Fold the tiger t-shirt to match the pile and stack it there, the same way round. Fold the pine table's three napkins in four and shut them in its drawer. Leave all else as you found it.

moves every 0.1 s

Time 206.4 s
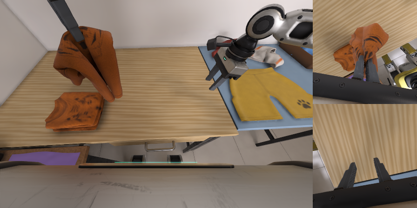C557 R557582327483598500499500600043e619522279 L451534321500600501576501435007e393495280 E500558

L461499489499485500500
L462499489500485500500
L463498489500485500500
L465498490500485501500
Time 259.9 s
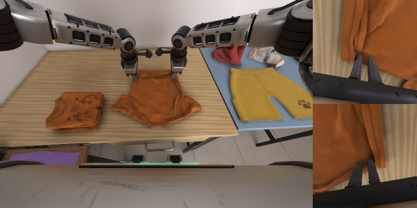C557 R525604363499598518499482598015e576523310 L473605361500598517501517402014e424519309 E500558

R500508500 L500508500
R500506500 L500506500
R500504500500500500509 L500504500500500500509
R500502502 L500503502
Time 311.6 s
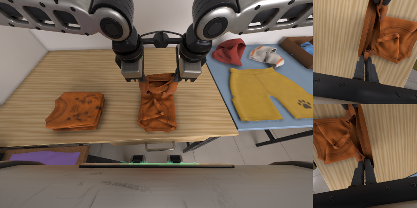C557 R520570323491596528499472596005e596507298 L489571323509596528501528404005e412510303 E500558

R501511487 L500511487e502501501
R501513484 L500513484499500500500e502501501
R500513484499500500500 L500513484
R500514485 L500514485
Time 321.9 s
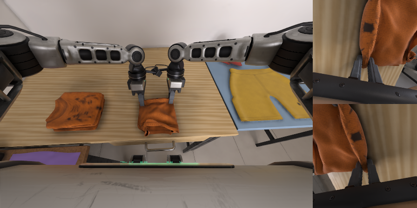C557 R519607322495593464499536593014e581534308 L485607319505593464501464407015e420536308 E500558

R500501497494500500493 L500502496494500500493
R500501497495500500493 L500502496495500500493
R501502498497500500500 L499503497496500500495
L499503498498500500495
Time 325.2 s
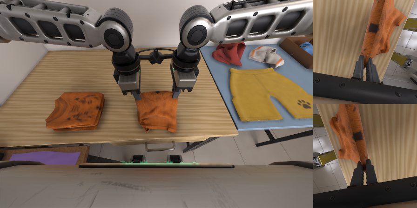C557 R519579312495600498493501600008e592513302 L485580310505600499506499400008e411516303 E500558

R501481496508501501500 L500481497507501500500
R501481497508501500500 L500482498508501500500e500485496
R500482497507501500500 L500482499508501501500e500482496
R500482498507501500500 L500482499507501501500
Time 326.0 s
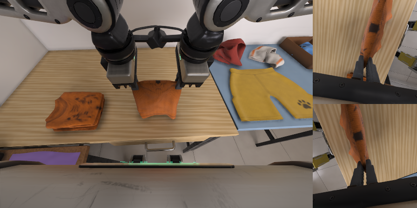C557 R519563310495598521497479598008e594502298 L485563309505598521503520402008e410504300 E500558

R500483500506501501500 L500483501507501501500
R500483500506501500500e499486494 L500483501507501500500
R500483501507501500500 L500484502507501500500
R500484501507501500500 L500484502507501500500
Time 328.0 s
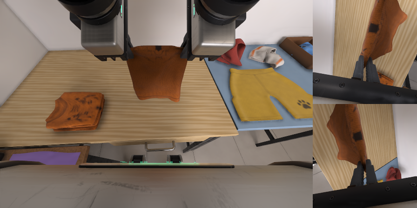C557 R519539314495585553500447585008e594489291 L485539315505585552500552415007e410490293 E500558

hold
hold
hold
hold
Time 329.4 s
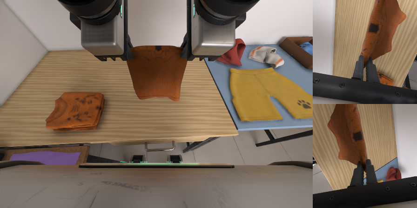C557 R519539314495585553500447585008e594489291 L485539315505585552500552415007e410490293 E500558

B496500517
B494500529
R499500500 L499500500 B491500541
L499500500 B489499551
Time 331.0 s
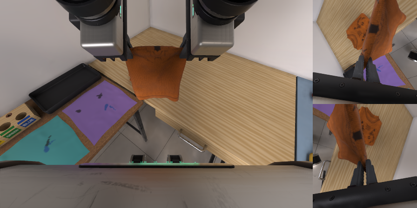C557 R519539314494585553499447585007e594489291 L485539315505585552501552415007e410490293 E500558

B494500529
L501500501 B496500517
R501500500
hold
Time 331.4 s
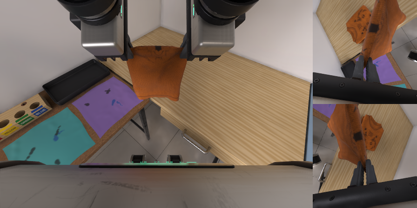C557 R519539314494585553499447585007e594489291 L485539315505585552501553415007e411490293 E500558

hold
hold
hold
hold
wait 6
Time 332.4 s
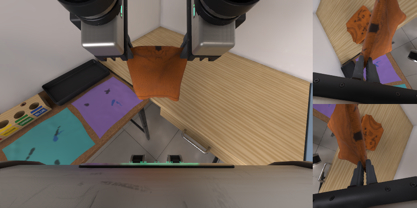C557 R519539314494585553499447585007e594489291 L485539315505585552501552415007e410490293 E500558

R498500508500497500500 L498500505500497500500
R496500516500495500500 L496500510501495500500
R495500520500494500500 L495500513501494500500
R495500520501494500500 L495500512500493500500
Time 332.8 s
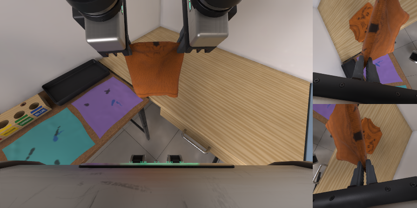C557 R517539321490585552493447585007e594492292 L483539319501585553507553416007e411491293 E500558

R495500520501494500500 L495500512500493500500
R495501520501494500500 L496500513501494500500
R494500521501494500500 L496500514501494500500
R494500521500494500500 L495500514501494500500
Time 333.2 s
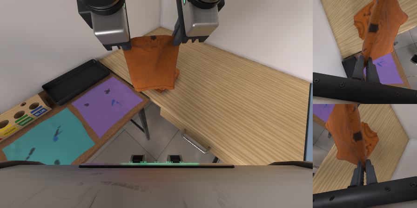C557 R515539330486584552485446583007e594495294 L481539325496584554514554417007e412491294 E500558

R494500522500494500500 L495500514501494500500
R495500522501494500500 L496500514501493500500
R494500522501494500500e498503503 L496500515501493500500
R494500522501494500500 L496499515501494500500
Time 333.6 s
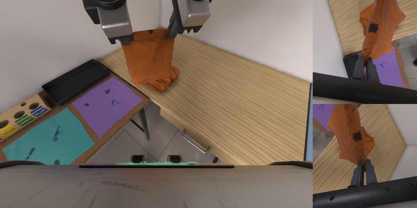C557 R512539340481584551478446581007e593498296 L479539331490584554522555419007e413492295 E500558

R493500523501493501500 L496500516501493500500
R493501525501492501500 L496500516501493500500
R494501526501492500500 L497500517501492500500
R493500526502492500500 L496501518501492500500e508498503
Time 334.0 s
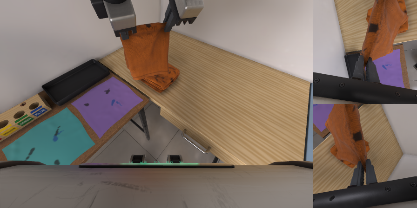C557 R509539351475583549469445577007e591501299 L478539338484583553531556423007e415492297 E500558

R493501527502493501500 L496502519501492500500
R493501528501493501500 L497501519502492500500
R493501528501492501500 L497501519501493501500
R493501527502492501500 L497501519501493501500
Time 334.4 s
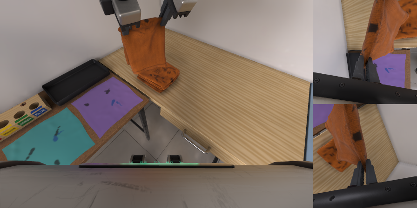C557 R506540363468582547461443572007e587505303 L476540347477582552539557427007e419493299 E500558

R493501526502493501500e488505507 L497501519501492500500
R492502525501493500500 L497501518502492500500
R492502525501492500500 L497502517502492500500
R492502523502492501500 L497502516501492500500
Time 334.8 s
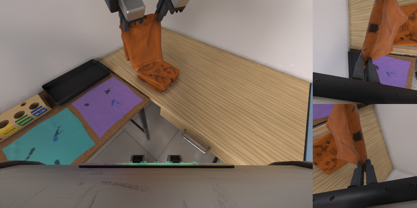C557 R503541374462581544453442567007e581508306 L475541355471581551547558434007e423494301 E500558

R493502522502493501500 L497502515501493501500
R493502521502494501500 L497502515502494501500
R492503520502495501500 L497503515502495501500
R492503519501495501500 L497503514502494501500
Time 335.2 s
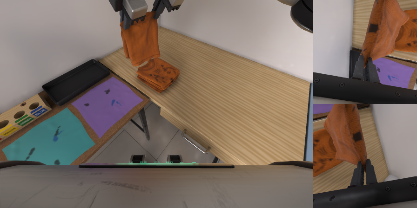C557 R499542383457580542448440561007e573512309 L474542361465580549551560439007e427495303 E500558

R492503519501494501500 L497503513502494501500
R493504517502494502500 L497503512502494501500
R493504515502495502500 L497504511501494501500
R494503513502495501500 L498504509501495501500
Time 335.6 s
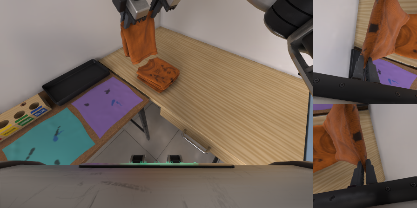C557 R496544390452578540445438555007e565515311 L472544367459578547556562445007e431497305 E500558

R494503512501496500500 L497504508501496501500e507500501
R494504510501497500500 L497504507501497501500
R495505509501498501500 L498504507501497500500
R496505508501498501500 L498505506501498500500
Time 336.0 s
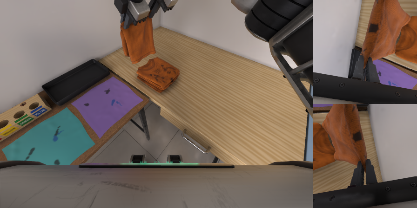C557 R494546395449577538443437552007e557517312 L471545370456577546557564448007e434498306 E500558

R496505507501498501500 L498505505501498500500
R496504505501498500500 L498504503501498501500
R498503502 L499503502
L499501501500499500500
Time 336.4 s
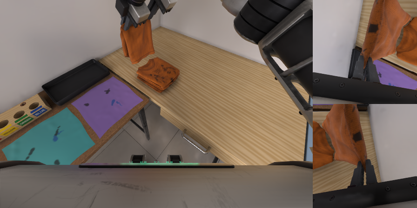C557 R493547396448577538442436550007e552518312 L471547371455576546558565450007e435499307 E500558

hold
hold
hold
hold
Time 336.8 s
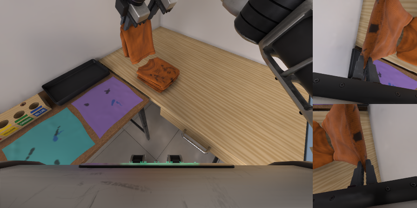C557 R493547396448577538442436550007e552518312 L471547371455577546558564450007e435499307 E500558

hold
hold
hold
hold
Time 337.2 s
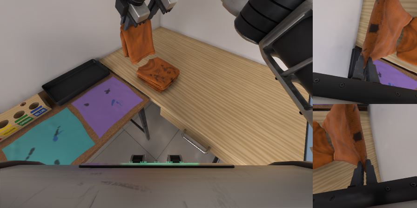C557 R493547396448577538442436550007e552518312 L471547371455577546558564450007e435499307 E500558

hold
hold
hold
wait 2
R498505502500499501500 L499506501
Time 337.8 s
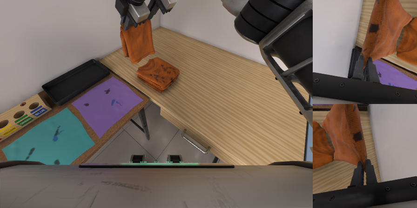C557 R493547396448577538442436550007e552518312 L471547371455577546558564450007e435499307 E500558

R497511503 L497511502501500500500
R497514503 L497513503
R498512502501500500500 L498512502501500501500
R499510501 L499511501
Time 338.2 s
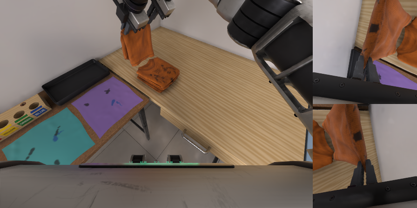C557 R491552398447576538442435549007e550520312 L469552372454576546558565451007e435502308 E500558

R500510500501500501500 L500510500
R501509500 L500508499
R502508499501500501500 L502508498501500501500
R502506497e513502500 L503507498
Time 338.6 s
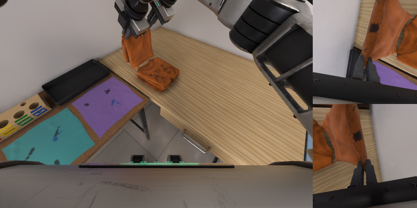C557 R492556397446575539443434549007e554523312 L470556372454575547557566451007e435503308 E500558

R504506497501500501500 L504506497501499501500
R505504496501500501500 L505504495501499501500e505498501
R507503494 L506503494501500501500
R509502492501500501500 L508502492
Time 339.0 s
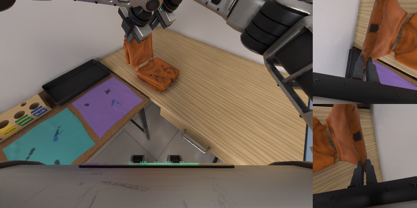C557 R494559396446574540444433548007e561524312 L472558370452574548556568452007e436504309 E500558

R510502491 L510502491501500501500
R511501491501500501500 L512501491
R511501490 L511501490
R511503490500500501500 L511502490501499501500
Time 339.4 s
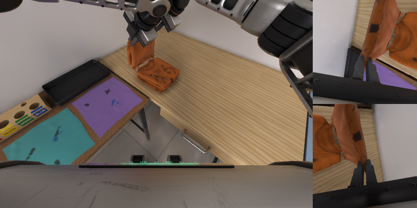C557 R498559391445573541445431547007e571525311 L476559366452573549555569453007e439504309 E500558

R511503491 L511503490
R511504491501499501500 L511504491501500501500
R510505491501499501500 L510505491
R511507491501500501500 L510507492501500501500
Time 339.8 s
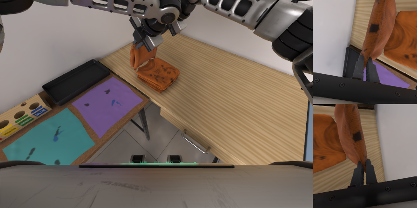C557 R503561387443571541445430546007e580527309 L481561362450571550554570454007e443505310 E500558

R511508492 L510509492
R510510492500500501500 L510510491
R510511492 L510510491501500501500
R510511491501500501500 L510511492
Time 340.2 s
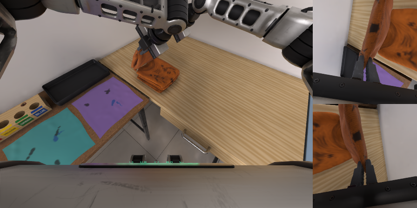C557 R508565384443570542447429546007e587529306 L486565358450570550553571454007e447507310 E500558

R510511492 L510512492501500501500
R506507495 L506507495e508501500
hold
hold
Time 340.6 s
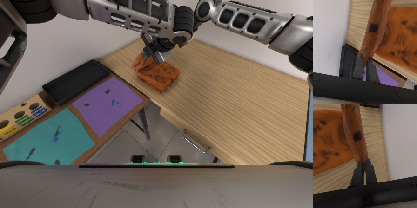C557 R510568381442570543447428546007e590531304 L488568356449569551552572455007e450508310 E500558

R500500500
hold
L500500500
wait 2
R505502496 L505502496
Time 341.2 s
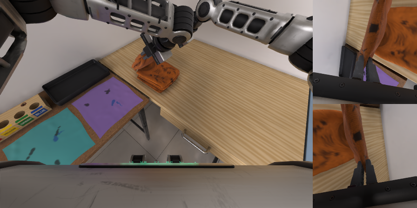C557 R510568381442570542447429546007e590531304 L488568356449569551553572455007e450508310 E500558

R510504491501500501500 L510504491
R512505490 L513505489
R512505490 L512506490501500501500
R511506490 L510507491
